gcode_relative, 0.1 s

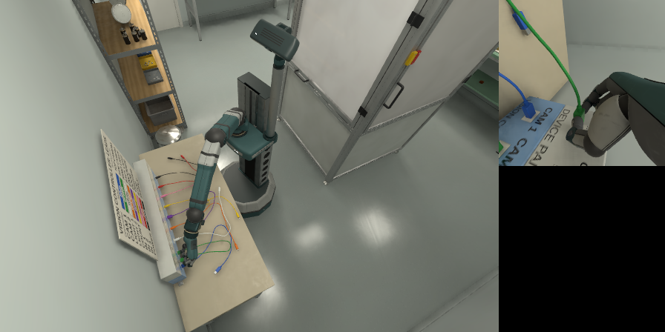R 743 422 151, 71 -16 -69, 21 98 -1, 4, tips 20 33 106, 18 59 108, 6 46 63. Base. Camera 651 775 1283, -36 -40 -84, -75 66 1

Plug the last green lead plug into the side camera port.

G91 G1 X0.0 Y0.0 Z0.0 A0.0 B0.0 C0.0 S0.0
